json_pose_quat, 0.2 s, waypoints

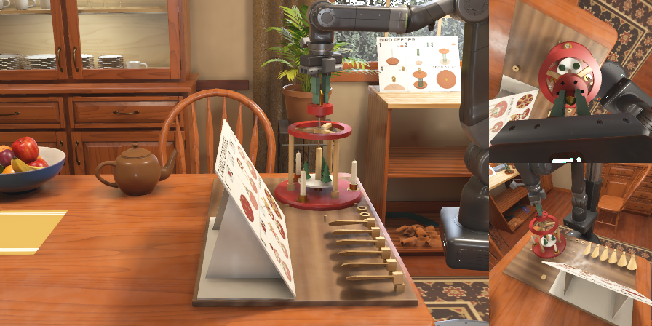R 526 34 1057, -1 -1 -100, -75 -67 1, 18. Base. Camera 375 1691 1382, 21 -93 -29, -98 -21 -1
{"arm": {"position": [0.526, 0.034, 1.057], "rotation": [0.006, 0.913, -0.409, -0.002], "gripper": 0.018}, "base": [0.000, 0.000, 0.000]}

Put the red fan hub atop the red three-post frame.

{"arm": {"position": [0.526, 0.034, 1.056], "rotation": [0.006, 0.913, -0.409, -0.003], "gripper": 0.033}}
